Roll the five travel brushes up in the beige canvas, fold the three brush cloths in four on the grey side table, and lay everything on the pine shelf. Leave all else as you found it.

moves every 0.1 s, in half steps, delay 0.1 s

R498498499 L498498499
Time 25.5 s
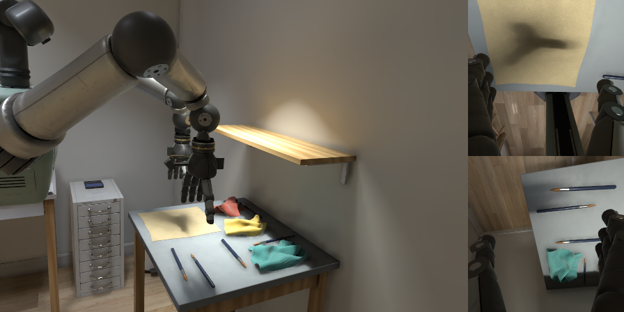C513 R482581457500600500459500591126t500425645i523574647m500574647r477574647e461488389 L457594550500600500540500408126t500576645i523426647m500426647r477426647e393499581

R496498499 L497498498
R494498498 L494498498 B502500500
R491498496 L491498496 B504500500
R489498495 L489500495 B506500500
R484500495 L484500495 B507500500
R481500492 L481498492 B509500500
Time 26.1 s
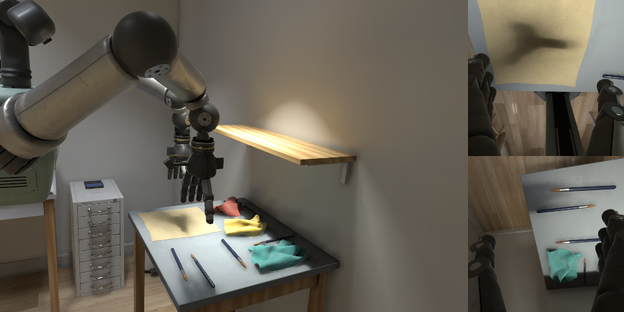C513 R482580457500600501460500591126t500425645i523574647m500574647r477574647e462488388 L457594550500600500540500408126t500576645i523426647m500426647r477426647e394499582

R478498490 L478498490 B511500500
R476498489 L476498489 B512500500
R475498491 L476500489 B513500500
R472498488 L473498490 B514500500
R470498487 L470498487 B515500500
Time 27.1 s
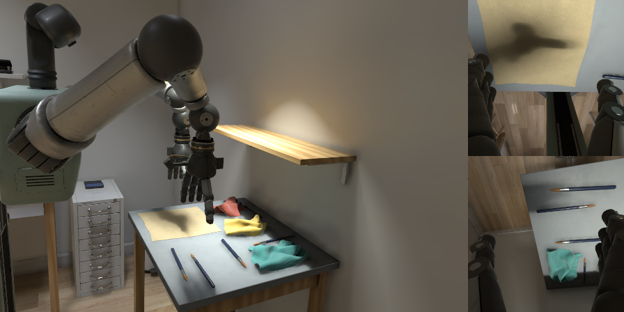C513 R482581457500600501460500591126t500425645i523574647m500574647r477574647e472489386 L457594550500600500540500408126t500576645i523426647m500426647r477426647e401498593

R470498487 L470498487 B515500500
R470498487 L470498487 B515500500
R472500488 L473498487 B514500500
R475498491 L474498488 B513500500
R478498490 L478498490 B511500500
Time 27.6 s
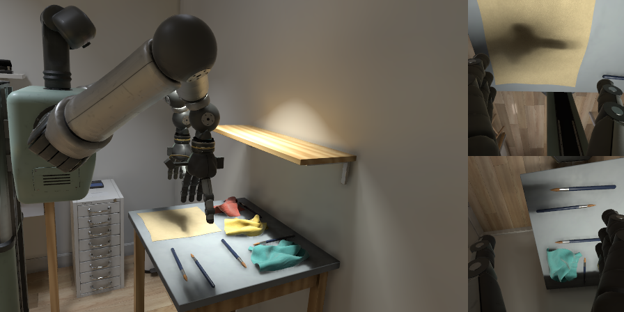C513 R482581457500600500460500591126t500425645i523574647m500574647r477574647e478489386 L457594550500600500540500408126t500576645i523426647m500426647r477426647e406498598

R479498491 L479500491 B510500499
R481498492 L481498492 B509500499
R484498495 L484498495 B507500500
R489498495 L489500495 B505500501
R491498496 B503500500
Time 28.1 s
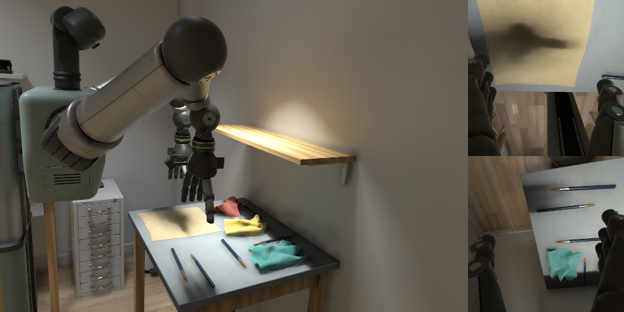C513 R482581457500600500460500591126t500425645i523574647m500574647r477574647e482489386 L457594550500600500540500408126t500576645i523426647m500426647r477426647e409498601

L495498497
hold
hold
hold
hold
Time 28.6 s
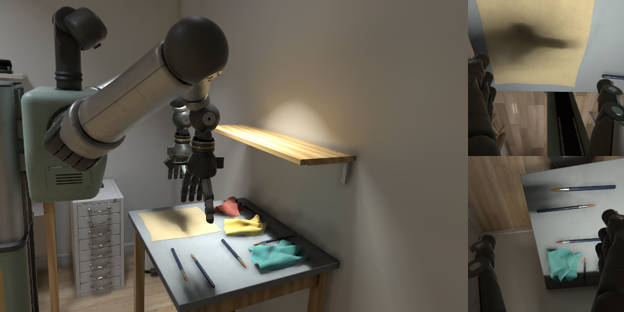C513 R482580457500600500460500591126t500425645i523574647m500574647r477574647e482489385 L457594550500600500540500408126t500576645i523426647m500426647r477426647e409498601

Li500499500r500499500
Li500493497r500493497
Li500486493r500486493
Li500482490r500482490
Li500479486r500479486
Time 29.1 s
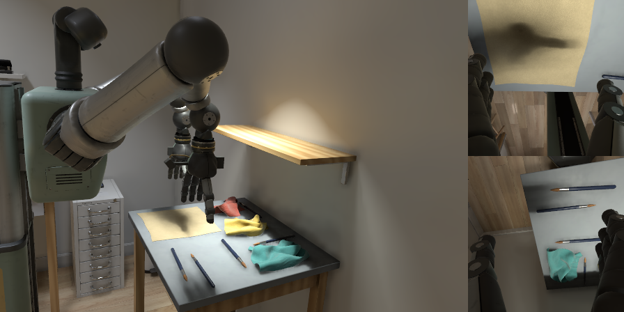C513 R482581457500600500460500591126t500425645i523574647m500574647r477574647e482489385 L457594550499600500540500408126t500576645i523420644m500426647r477420644e410498601

Li500484489r500484489
Li500490492r500490492
Li500495496r500495496
Li500498498r500498498
L502502497501500498500t500497500m500503500
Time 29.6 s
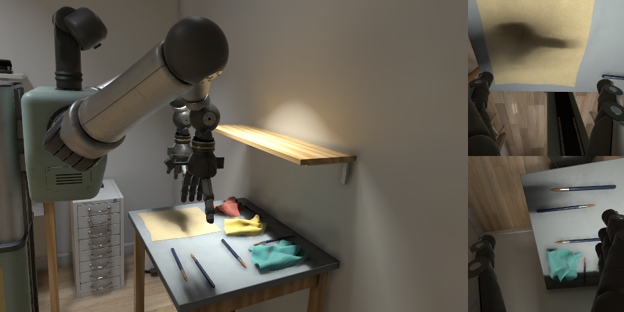C513 R482581457500600500460500591126t500425645i523574647m500574647r477574647e482489385 L457594550499600500540500408126t500576645i523399630m500426647r477399630e410498601

L513508492503500495500t500494500m500506500
L527514484507498490500t500491500m500509500
L539520478509498487500t500489500m500510500
L545526475510498485500t500490500m500511500
L545528475511498483500t500492500m500511500
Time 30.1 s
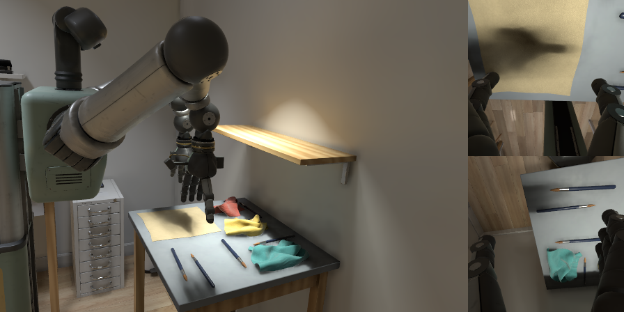C513 R482580457500600500460500591126t500425645i523574647m500574647r477574647e482489386 L463597547506600504540502409114t500567645i523398629m500435647r477398629e416499597

L547526476511498483500t500494500m500511500
L545526475511498483500t500494500m500511500
L547526476511496483500t500494500m500511500
L547526476511498483500t500493499m500511500
L549524477510498485500t500492499m500511500
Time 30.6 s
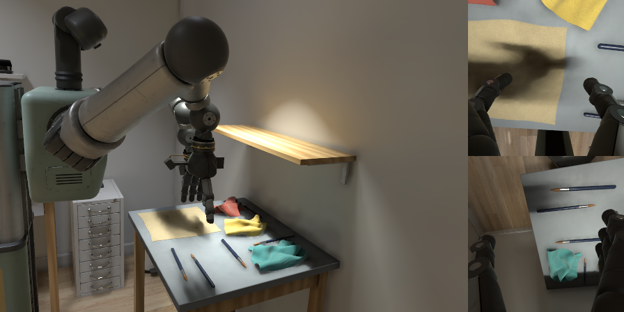C513 R482581457500600500460500591126t500425645i523574647m500574647r477574647e482489386 L476605541520597515543505410088t500557646i523398629m500451647r477398629e431502586

L549524480509498487500t500492499m500512500e543510449
L551522481509498487500t500491500m500512500e539512451
L553520482508498488500t500491500m500512500
L555518486507500490500t500491500m500512500
L557514490505500492500t500491500m500506500
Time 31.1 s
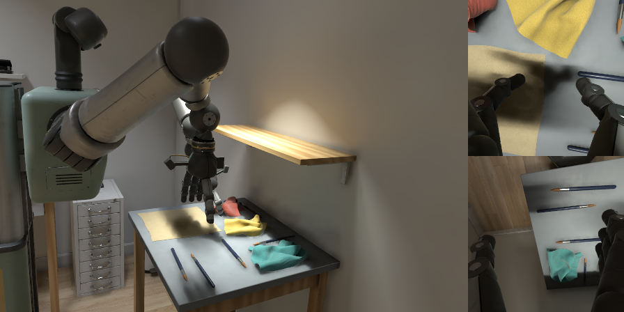C513 R482581457500600500460500591126t500425645i523574647m500574647r477574647e482489385 L491612535530592523546507411061t500547645i523398629m500468647r477398629e442506573

L554514490504500493500t500491500m500505500
L554514490504500493500t500489500
L554514490504500493500t500488500
L556512491504500493500t500494500m500503499
L557512490506500494500t500490498i500503503m500516495r500503503
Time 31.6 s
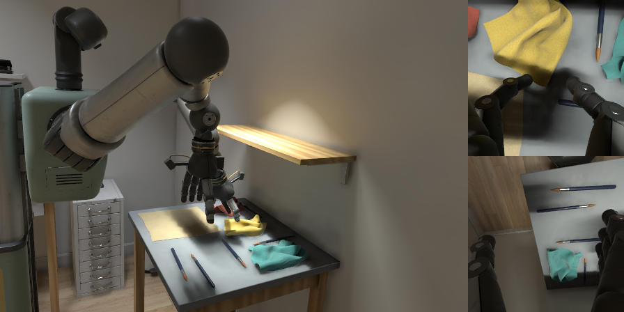C513 R482581457500600500460500591126t500425645i523574647m500574647r477574647e482489385 L507616532536589528546509412040t500534645i523398629m500476647r477398629e449511563

L554512490506498494500t500498500i500499500m500500499r500499500
L557512490504498493500t500496500m500497501
L557512490504500493500i500499499r500499499
L556512491504500493500t500498500
L556514491504500493500
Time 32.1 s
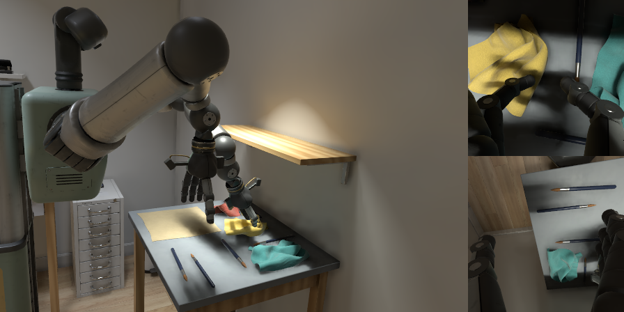C513 R482581457500600500460500591126t500425645i523574647m500574647r477574647e482489386 L524620529540586532548511413032t500527645i523398630m500478646r477398630e454518552

L554512490503500495500i500498498r500498498e512546467
L550510490503500495500e511556472
L539508495503500495500e509548475
L528506497503500495500e505534477
L518502498e502520482
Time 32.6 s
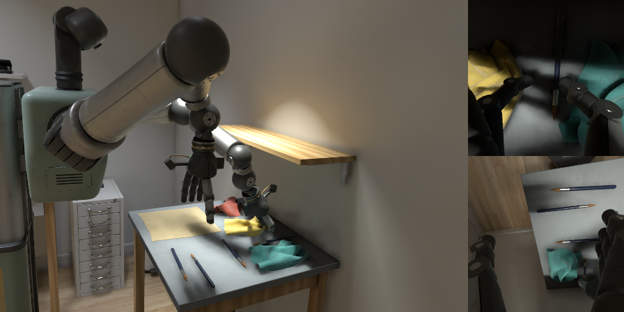C513 R482581457500600500460500591126t500425645i523574647m500574647r477574647e482489386 L539624526543583535548512413032t500526645i523399631m500477647r477399631e458529543

L507500497e502508487
hold
hold
hold
hold
